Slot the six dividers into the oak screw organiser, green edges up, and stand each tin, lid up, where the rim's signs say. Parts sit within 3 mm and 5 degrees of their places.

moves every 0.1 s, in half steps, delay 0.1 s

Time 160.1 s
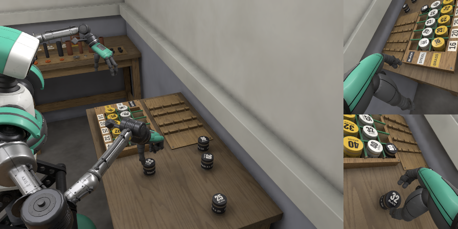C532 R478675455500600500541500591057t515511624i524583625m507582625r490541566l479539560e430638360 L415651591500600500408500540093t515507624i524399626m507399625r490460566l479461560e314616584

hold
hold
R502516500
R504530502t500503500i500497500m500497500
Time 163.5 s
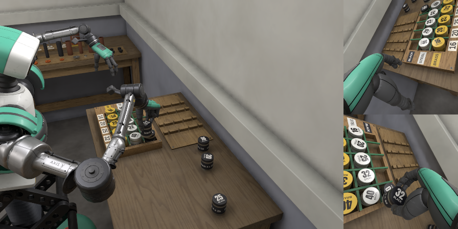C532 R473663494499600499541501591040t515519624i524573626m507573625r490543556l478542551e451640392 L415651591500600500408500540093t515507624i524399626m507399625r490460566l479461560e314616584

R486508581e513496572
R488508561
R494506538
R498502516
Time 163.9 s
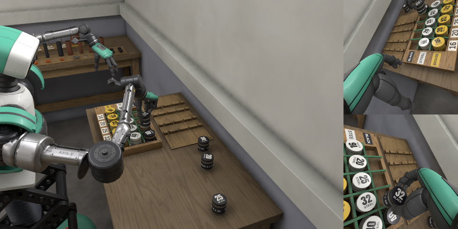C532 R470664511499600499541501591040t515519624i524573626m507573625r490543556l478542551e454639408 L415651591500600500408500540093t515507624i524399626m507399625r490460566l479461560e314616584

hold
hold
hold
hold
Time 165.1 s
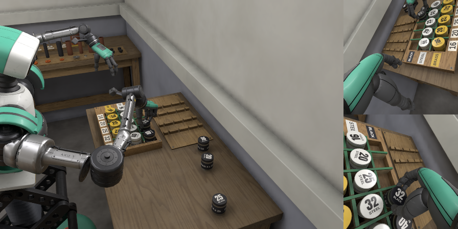C532 R470677513499600499540501592040t515519624i524573626m507573625r490543556l478542551e453645408 L415651591500600500408500540093t515507624i524399626m507399625r490460566l479461560e314616584

R500514500t501505499i500497499m500497499
R498506500t500499500i500501500m500501500
Ri500501500
R500500500t500499500i500502500m500502500
Rt500498500i500503500m500503500
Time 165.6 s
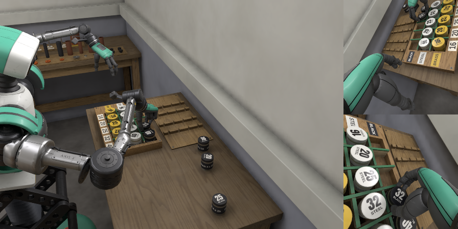C532 R470680513500600500540500592043t515516624i524574626m507574625r490543556l478542551e453646408 L415651591500600500408500540093t515507624i524399626m507399625r490460566l479461560e314616584

Rt500495500i500507500m500506500r500499502l500499501
Rt500493500i499507500m500507500
Rt500496500r500499505l500499504
Rr500499503l501498506
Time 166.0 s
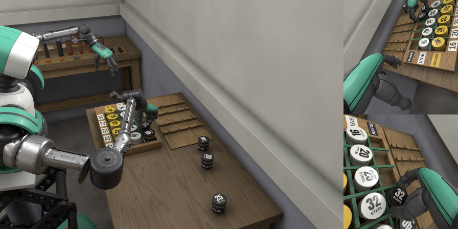C532 R470680514500600500540501592053t515512624i524580626m507580625r490542557l478541551e453647408 L415651591500600500408500540093t515507624i524399626m507399625r490460566l479461560e314616584

R498490498r500499507
R500470498t500501500r500499505l500500503
R510454485500502500500r500499505l500500502
R533458455500506500500r500500502l500500502e500478462
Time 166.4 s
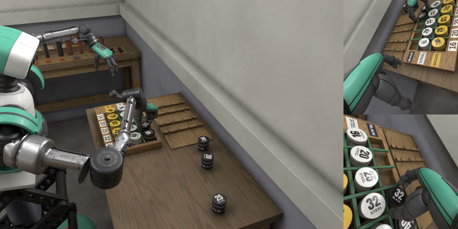C532 R470678513499600500540501592057t515511624i523582626m507582625r490541564l478540557e453646408 L415651591500600500408500540093t515507624i524399626m507399625r490460566l479461560e314616584

R552474423500510500500e494482437
R563488406500510500500e487490424
R566496404500510500500e483496426
R566500404500510500500e479496430
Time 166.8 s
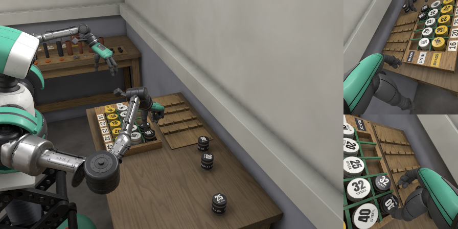C532 R479672500500600500545500589056t515511624i523583626m507582625r490540566l478540559e452642397 L415651591500600499408500540093t515507624i524399626m507399625r490460566l479461560e314616584

R566502404500512500500
R566498404500512500500
R566500404498510500500
R566500404498510500500
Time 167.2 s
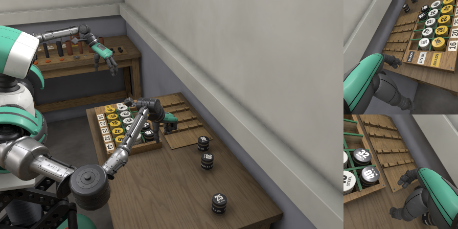C532 R492672481500600500552500585056t515511624i523583626m507582625r490540566l478540559e447642384 L415651591500600499408500540093t515507624i524399626m507399625r490460566l479461560e314616584

R566500402500512500500
R566498404500512500500
R564500404500510500500e481488466
R564500404500510500500
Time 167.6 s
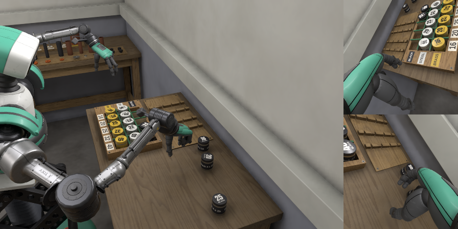C532 R505672461500600500558500581056t515511624i523583626m507582625r490540566l478540559e442641375 L415651591500600499408500540093t515507624i524399626m507399625r490460566l479461560e314616584

R566500402500512498500
R566498404498512498500
R566500404498512500500
R565502406500512500500
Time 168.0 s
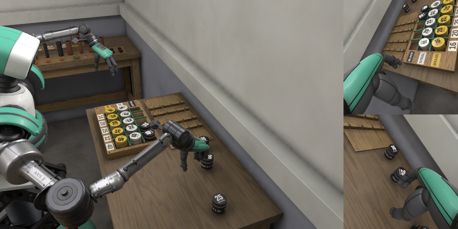C532 R518672441500600500564500577056t515511624i523583626m507582625r490540566l478540559e439639370 L415651591500600500408500540093t515507624i524399626m507399625r490460566l479461560e314616584

R565504406500512500500
R561508408
R556512417e512494517
R545514434
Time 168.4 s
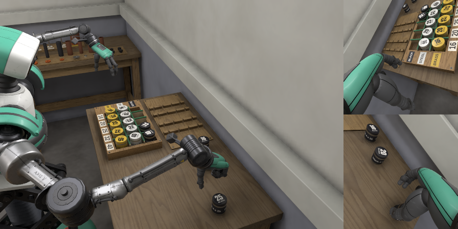C532 R531673422499600500570500572056t515511624i523583626m507582625r490540566l478540559e440639371 L415651591500600500408500540093t515507624i524399626m507399625r490460566l479461560e314616584

R530510457
R512506479
R503500494
hold
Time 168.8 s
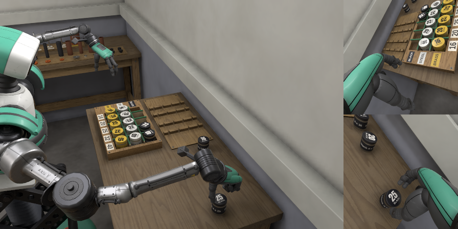C532 R538675412499600501569500572056t515511624i523583626m507582625r490540566l478540559e443639375 L415651591500600500408500540093t515507624i524399626m507399625r490460566l479461560e314616584

hold
R502514500498500498500
R502530500t500503500i500498500m500497500
R502536500t500505500i500495500m500495500
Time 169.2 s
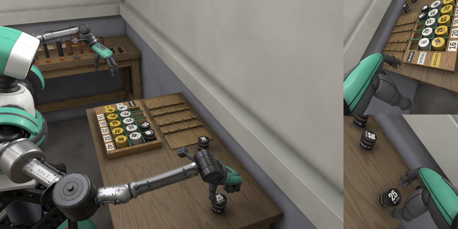C532 R538677412500600500570500572056t515511624i523583626m507582625r490540566l478540559e442639374 L415651591500600500408500540093t515507624i524399626m507399625r490460566l479461560e314616584

R500528500t500505500
R500516502t500504500i500495500m500495500
Rt500504500i500495500m500495500
Rt500504500i500495500m500495500
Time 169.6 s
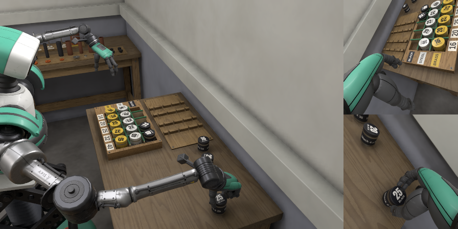C532 R538682412500600500569500572046t515516624i523577626m507576625r490540566l478540559e442641374 L415651591500600500408500540093t515507624i524399626m507399625r490460566l479461560e314616584

Rt500499500i500495500m500495500
Rt500503500i500498500m500499500
Rt501512498i500495499m500496499r500500498l501500499
R498496498t501521496i499493498m499494498r500500497l501500497
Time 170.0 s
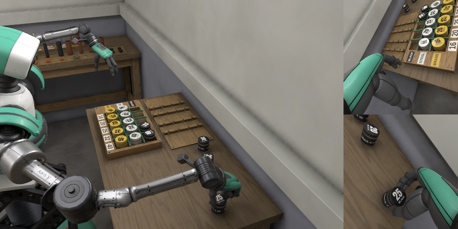C532 R538682412500600500570500572043t515516625i523574626m507574625r490540566l478540559e442641374 L415651591500600500408500540093t515507624i524399626m507399625r490460566l479461560e314616584

R500482498t501522495i499491498m499492497
R498460502t501522496i499489498m499489497r500500497
R493436513t502521496i499488498m500489497r500500497l501500498
R481422526t502518496i499489498m500490497l501501498
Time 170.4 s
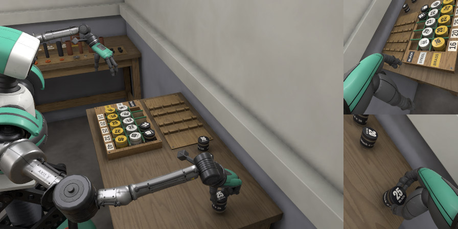C532 R538677412500600499570500572040t515519624i524574625m506573625r490540562l479540556e442640374 L415651591500600500408500540093t515507624i524399626m507399625r490460566l479461560e314616584

R467424553502498500500t502521495i499489498m500490497r500500497l500500498
R450442576502494500500l500500498e495484489
R441468591500490502500r500501497l500500498e495490491
R437484594500488502500l500501498
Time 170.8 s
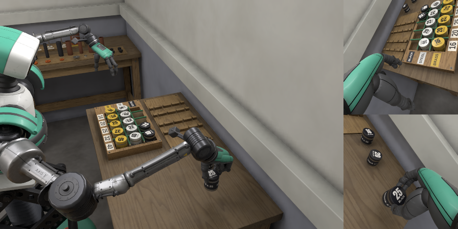C532 R531664424501600500568500574040t515519624i524574625m506573625r491540559l479540554e442637373 L415651591500600500408500540093t515507624i524399626m507399625r490460566l479461560e314616584

R436496598502488502500
R436496600502490500500r499501499l500501499
R436498600500490500500
R434498598500490500500
